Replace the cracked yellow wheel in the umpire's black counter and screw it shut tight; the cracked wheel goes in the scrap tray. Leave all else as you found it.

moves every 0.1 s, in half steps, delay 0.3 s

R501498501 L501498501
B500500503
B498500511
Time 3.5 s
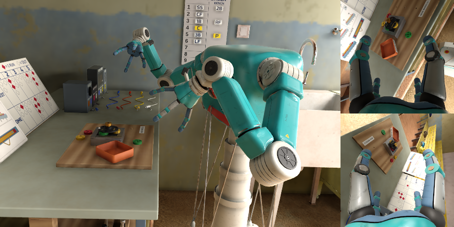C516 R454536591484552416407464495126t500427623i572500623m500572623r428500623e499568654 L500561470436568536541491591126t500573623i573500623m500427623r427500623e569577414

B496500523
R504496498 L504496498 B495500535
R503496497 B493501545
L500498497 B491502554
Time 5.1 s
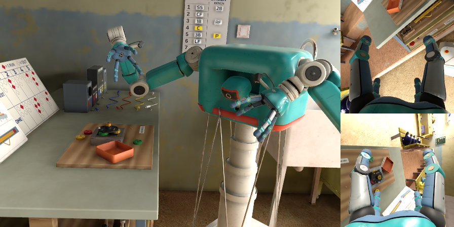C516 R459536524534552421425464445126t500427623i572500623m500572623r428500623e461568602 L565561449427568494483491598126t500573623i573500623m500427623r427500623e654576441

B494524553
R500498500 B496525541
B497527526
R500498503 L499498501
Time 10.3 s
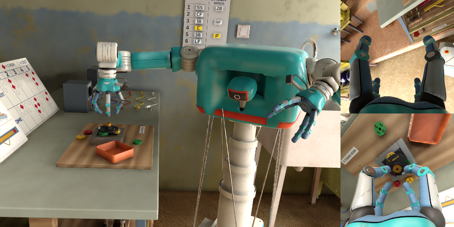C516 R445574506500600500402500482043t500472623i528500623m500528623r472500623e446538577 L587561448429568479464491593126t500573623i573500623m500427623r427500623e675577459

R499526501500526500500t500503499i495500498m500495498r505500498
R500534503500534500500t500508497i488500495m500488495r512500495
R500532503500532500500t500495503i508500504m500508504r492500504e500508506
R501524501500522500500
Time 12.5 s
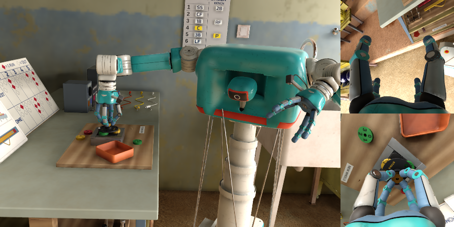C516 R445585506500600500400500507017t500485622i516500622m500516622r485500622e446542578 L587561448430568479464491593126t500573623i573500623m500427623r427500623e675577459

R500496500500424500500
R500496500500410500500
R501496501499400499500
R500496503497394500500
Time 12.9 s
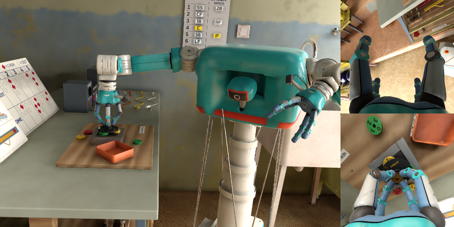C516 R445585506500600500405500469017t500485622i516500622m500516622r485500622e446541578 L587561448430568479464491593126t500573623i573500623m500427623r427500623e675577459

R500496503499392501500
R501496501499394501500
R500496500500394500500
R500496500500394500500
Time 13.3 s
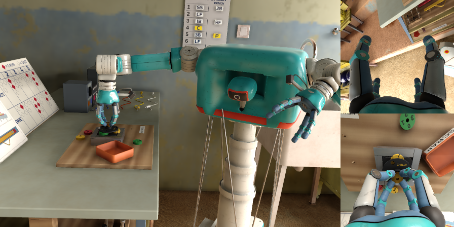C516 R445585506500600500451500413017t500485622i516500622m500516622r485500622e446541578 L587561448430568479464491593126t500573623i573500623m500427623r427500623e675577459

R501498501499394501500
R501498501499394501500
R501496501500394500500e499488501
R501496501500394500500
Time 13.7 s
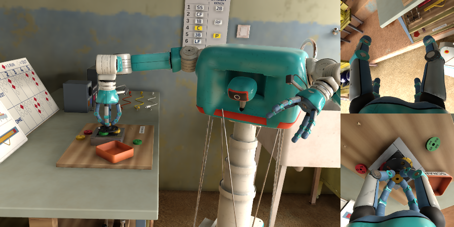C516 R445585506501600500527500404017t500485622i516500622m500516622r485500622e446540578 L587561448429568479464491593126t500573623i573500623m500427623r427500623e675577459

R501496501499394501500
R501496501499394501500
R501496501500394500500
R500496500500394500500
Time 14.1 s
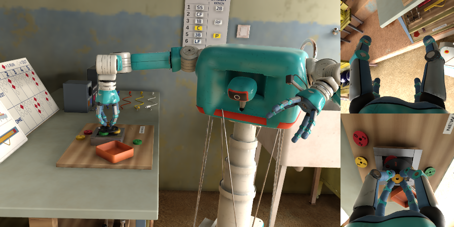C516 R445585506500600500587500451017t500485622i516500622m500516622r485500622e446538578 L587561448430568479464491593126t500573623i573500623m500427623r427500623e675577459

R501496501497394500500
R501496501497394500500
R500496503500394500500
R501496501500394500500
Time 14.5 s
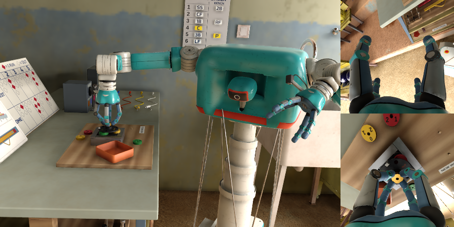C516 R445585506500600501596500527017t500485622i516500622m500516622r485500622e446538578 L587561448429568479464491593126t500573623i573500623m500427623r427500623e675577459

R501496501499398501500t500517489i474499482m500474482r525499483
R501498501499414501500
R501498501500436500500
R500496500500466500500i474499482r525499483
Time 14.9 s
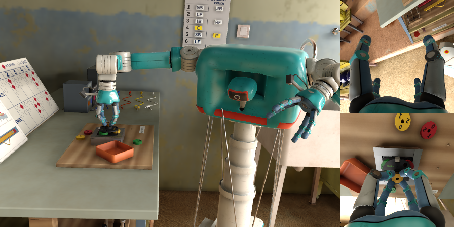C516 R445585506500600500550500587017t500485622i516500622m500516622r485500622e446538578 L587561448430568479464491593126t500573623i573500623m500427623r427500623e675577459

Ri474499482r525499484
hold
Rt500517490i474499482r525499484
Rt500513493i479499488m500480488r519499489
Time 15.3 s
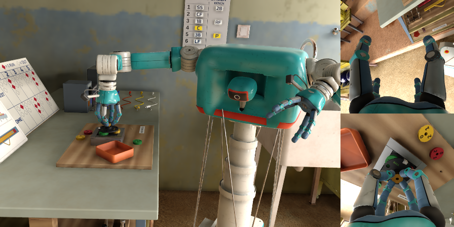C516 R445585506500600500513500599017t500485622i516500622m500515622r485500622e446538578 L587561448430568479464491593126t500573623i573500623m500427623r427500623e675577459

Rt500505498i492500497m500493497r507500497
R500494503t500499500i501500500m500501500r499500500
Rt500498500i502500500m500502500r498500500
R501494501500502500500t500497500i503500500m500502500r498500500
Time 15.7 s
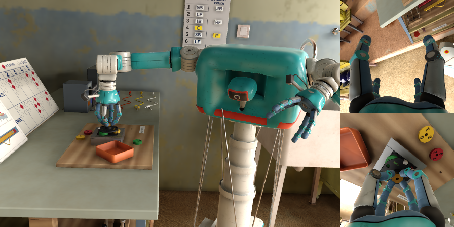C516 R445585506500600500513500599018t500484622i516500622m500516622r484500622e446538578 L587561448430568479464491593126t500573623i573500623m500427623r427500623e675577459

R501496501500522500500i502500499
R501496501500550500500e500496500
R501498501500578500500i501500500m500502500r498500500
R500498500500598500500t500499500i502500501m500503500r497500500
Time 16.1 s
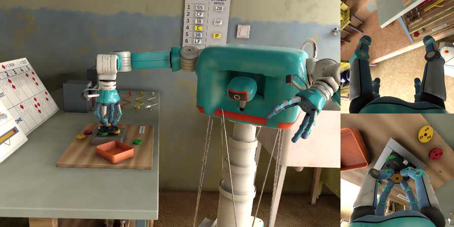C516 R445584506500600500516500599024t500481622i519500623m500519622r482500622e446538578 L587561448429568479464491593126t500573623i573500623m500427623r427500623e675577459

R501500501501608499500t500498501i502500501
R500498503501612499500t500498501i502500501r497500501
R501496501500612500500t500498501m500502501
R500496500500610500500
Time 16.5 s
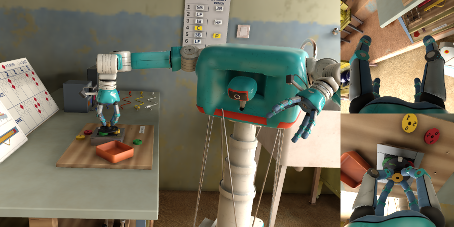C516 R445584506500600500569500572027t500480622i520500623m500521622r480500622e446538578 L587561448429568479464491593126t500573623i573500623m500427623r427500623e675577459

R500498500500610500500t500499500i501500500e500498497
R501498501501610499500
R501496501501610499500
R501498501500610500500
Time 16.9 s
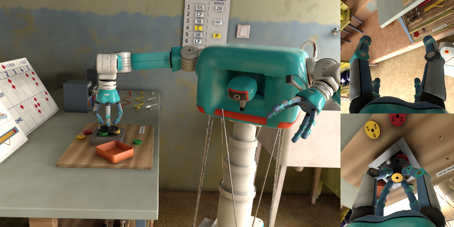C516 R445584506500600500600500498031t500478623i522500623m500523623r478500623e446538578 L587561448429568479464491593126t500573623i573500623m500427623r427500623e675577459

R500498500500612500500
R501498501501612499500
R501496501501610499500
R501496501500610500500
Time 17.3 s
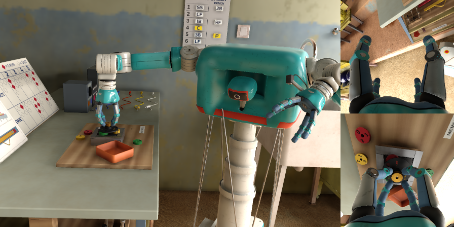C516 R445584506500600500567500426032t500478623i522500623m500523623r478500623e446539578 L587561448429568479464491593126t500573623i573500623m500427623r427500623e675577459

R499496501500610500500e500500500
R499498501501612499500
R501498501501612499500
R501498501500610500500
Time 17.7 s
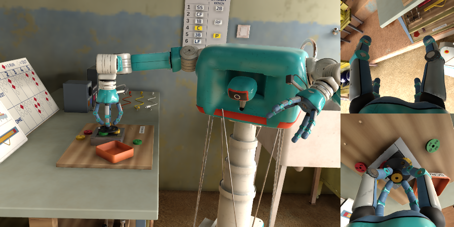C516 R445584506500600500492500400032t500478623i522500623m500523623r478500623e446540578 L587561448429568479464491593126t500573623i573500623m500427623r427500623e675577459

R501496501501610501500
R501498501500612500500
R500498500500612500500e500502500
R499498501501612499500
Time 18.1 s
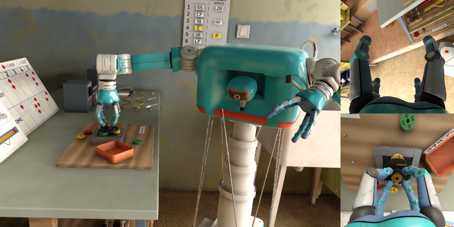C516 R445584506500600500421500438032t500478623i522500623m500523623r478500623e446541578 L587561448429568479464491593126t500573623i573500623m500427623r427500623e675577459

R501496501501610499500
R501496501500610500500
R501496501500610500500
R500498500500606500500
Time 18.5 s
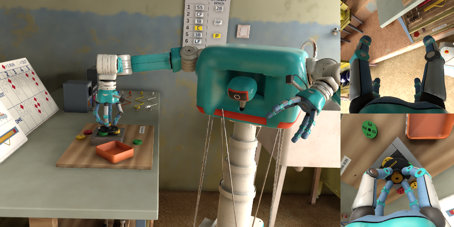C516 R445584506500600500401500516032t500478623i522500623m500523623r478500623e446542578 L587561448429568479464491593126t500573623i573500623m500427623r427500623e675577459

R500498500500590500500e500500500
R500498503500568500500
R500496503500536500500
hold
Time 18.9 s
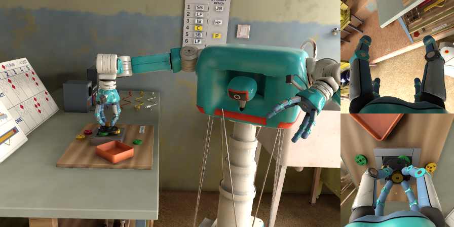C516 R445584506500600500441500581032t500478623i522500623m500523623r478500623e446543578 L587561448429568479464491593126t500573623i573500623m500427623r427500623e675577459

R501498501500502500500
hold
hold
R500498500t500504500i496500500m500495500r504500500
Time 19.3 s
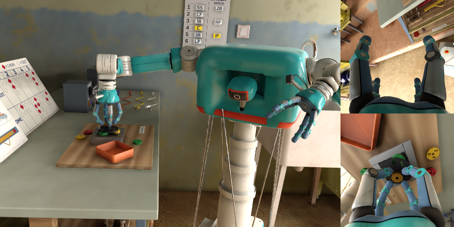C516 R445584506500600500462500592032t500478623i522500623m500523623r478500623e446543578 L587561448429568479464491593126t500573623i573500623m500427623r427500623e675577459

Rt500509500i491500500m500491500r509500500
Rt500504499i494500498m500493498r507500498
R501498501500498500500t500502500i497500500m500497500r503500500
R501498501500488500500t500503499i497500499m500496498r504500498
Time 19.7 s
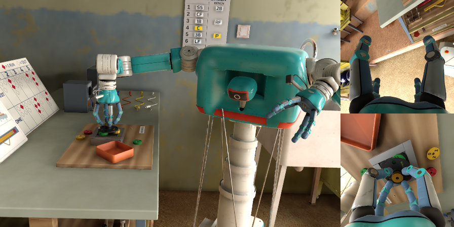C516 R445584506500600500462500592028t500480623i521500623m500521624r479500623e446543578 L587561448429568479464491593126t500573623i573500623m500427623r427500623e675577459

R501498501500476500500t500508497i489500496m500489495r511500495
R500498503500454500500t500513494i482500491m500481490r518500491
R500496503499432501500t500514493i480500489m500479489r520500489
R501496501499412501500t500509495i487500493m500486493r514500493
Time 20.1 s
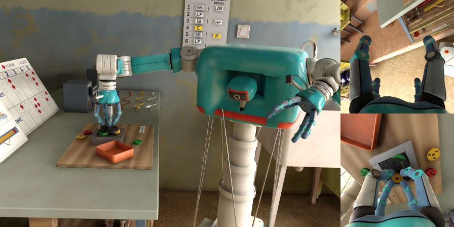C516 R445585506500600500456500590020t500484623i517500623m500517623r483500623e446543578 L587561448429568479464491593126t500573623i573500623m500427623r427500623e675577459

R500496500500400500500
R500498500500394500500
R501498501499392501500
R500496503499392501500
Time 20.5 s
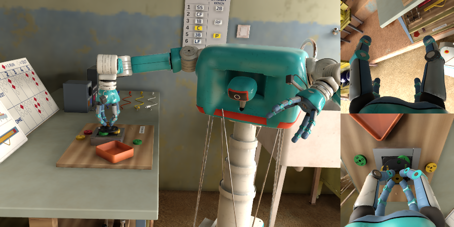C516 R445585506500600500416500555018t500484623i516500623m500516623r484500623e446543578 L587561448429568479464491593126t500573623i573500623m500427623r427500623e675577459

R499496501500394500500
R500496500500392500500
R501498501500392500500
R501498501500392500500
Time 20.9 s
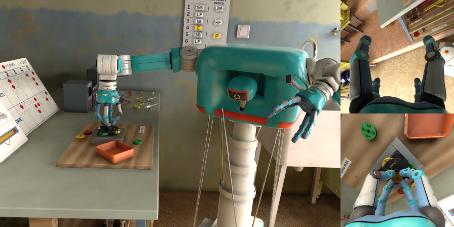C516 R445585506500600500402500479018t500484623i516500623m500516623r484500623e446542578 L587561448429568479464491593126t500573623i573500623m500427623r427500623e675577459

R500496500500392500500
R499498501497392500500e499490501
R500498503497392500500
R501496501499394501500t500510495i485500492m500485493
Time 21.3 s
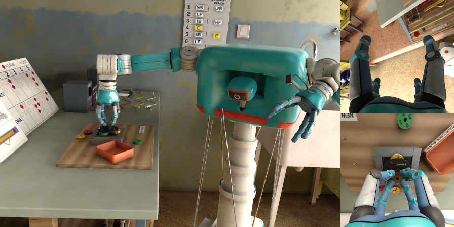C516 R445585506500600500447500415018t500484623i516500623m500516623r484500623e446541578 L587561448429568479464491593126t500573623i573500623m500427623r427500623e675577459

R500498500500392500500t500509496i486500493m500486493r513500494
R501498501500392500500
R501498501499392501500
R501498501499392501500
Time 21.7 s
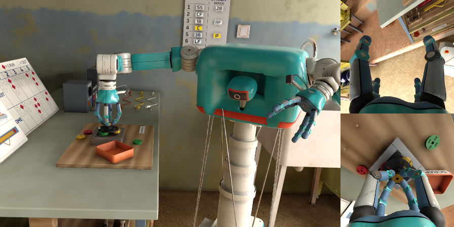C516 R445585506500600500523500403018t500485622i516500623m500516623r484500623e446539578 L587561448429568479464491593126t500573623i573500623m500427623r427500623e675577459

R501498501500392500500
R501498501500392500500
R501498501500392500500
R501498501499392501500
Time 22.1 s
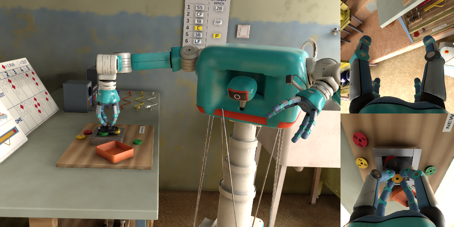C516 R445585506500600500586500448018t500484623i516500623m500516623r484500623e446539578 L587561448429568479464491593126t500573623i573500623m500427623r427500623e675577459

R501498501499394501500
R500498503500392500500e499490501
R501498501500392500500
R501498501500392500500t500510495i486500493m500485493r514500493
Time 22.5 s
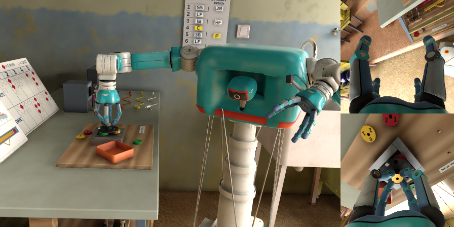C516 R445585506500600500597500525018t500484623i516500623m500516623r484500623e446538578 L587561448429568479464491593126t500573623i573500623m500427623r427500623e675577459

R500498503500396500500t500511495i484500492m500484492r515500492
R500498503500412500500t500509495i486500493m500486493r513500493
R500498503497436500500t500511495i485500492m500485492r515500492
R500498503497464500500t500512494i483500491m500483491r517500491
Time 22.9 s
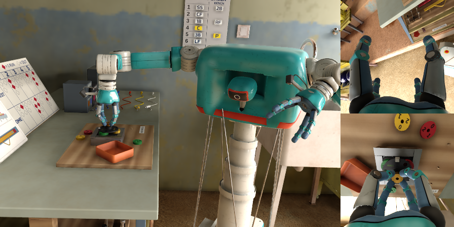C516 R445585506500600501550500587018t500484623i516500623m500516623r484500623e446537578 L587561448429568479464491593126t500573623i573500623m500427623r427500623e675577459

R500498503500488500500i482500490m500482490
Rt500513493i481500490m500481490r519500490
hold
Rt500510495i486500493m500486493r514500493
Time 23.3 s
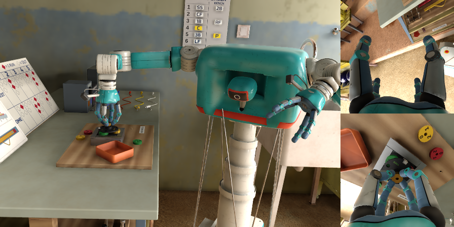C516 R445585506500600500513500599018t500484623i516500622m500516623r484500623e445537579 L587561448429568479464491593126t500573623i573500623m500427623r427500623e675577459

R501496501t500503499i495500498m500495498r505500498
R501494501t500499500i501500500m500501500r499500500
Rt500498500i502500500m500502500r498500500
R501496501500504500500t500497500i503500500m500503500r497500500
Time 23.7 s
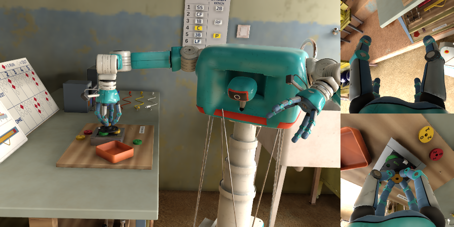C516 R445584506500600500513500599018t500484623i516500623m500516623r484500623e445537579 L587561448429568479464491593126t500573623i573500623m500427623r427500623e675577459

R501496501500524500500t500496500i504500500m500504500r496500500
R500496500500548500500
R499498501500576500500m500503500
R500498503500596500500t500499500i502500500r498500500
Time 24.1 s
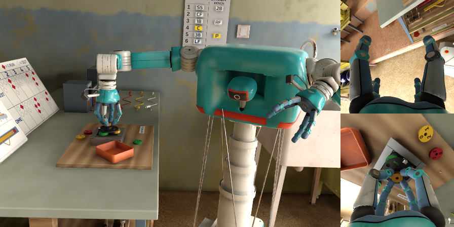C516 R445584506500600500520500598025t500480623i519500623m500519623r481500623e445537578 L587561448429568479464491593126t500573623i573500623m500427623r427500623e675577459

R501496501500606500500t500499500
R500496500500608500500m500501500
R500498500501610499500t500499500e500498497
R501498501501608499500
